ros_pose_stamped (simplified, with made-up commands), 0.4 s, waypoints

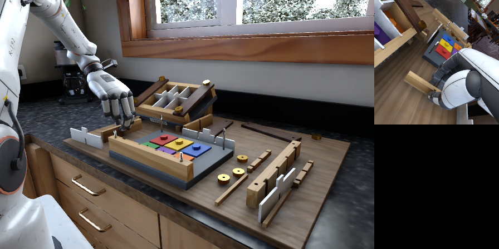R 480 362 54, 1 -5 -100, 13 -99 5, 9, tips 22 51 177, 34 82 178, 9 81 179, -14 57 94, -30 56 85. Base. Camera 76 -392 334, 65 68 -33, 72 -70 -3
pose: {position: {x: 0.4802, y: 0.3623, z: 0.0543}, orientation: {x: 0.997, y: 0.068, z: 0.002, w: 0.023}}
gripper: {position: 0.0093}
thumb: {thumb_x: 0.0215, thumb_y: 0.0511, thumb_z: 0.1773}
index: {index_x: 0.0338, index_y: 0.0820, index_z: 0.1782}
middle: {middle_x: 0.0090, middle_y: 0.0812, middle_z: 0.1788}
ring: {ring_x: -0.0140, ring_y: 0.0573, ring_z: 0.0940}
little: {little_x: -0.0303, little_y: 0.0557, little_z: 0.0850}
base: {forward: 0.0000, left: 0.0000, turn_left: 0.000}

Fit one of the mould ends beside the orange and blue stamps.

pose: {position: {x: 0.4802, y: 0.3622, z: 0.0541}, orientation: {x: 0.998, y: 0.066, z: 0.001, w: 0.025}}
gripper: {position: 0.0000}
thumb: {thumb_x: 0.0235, thumb_y: 0.0713, thumb_z: 0.1704}
index: {index_x: 0.0320, index_y: 0.0737, index_z: 0.1755}
middle: {middle_x: 0.0080, middle_y: 0.0711, middle_z: 0.1746}
ring: {ring_x: -0.0140, ring_y: 0.0573, ring_z: 0.0900}
little: {little_x: -0.0293, little_y: 0.0557, little_z: 0.0810}
base: {forward: 0.0006, left: 0.0006, turn_left: 0.000}
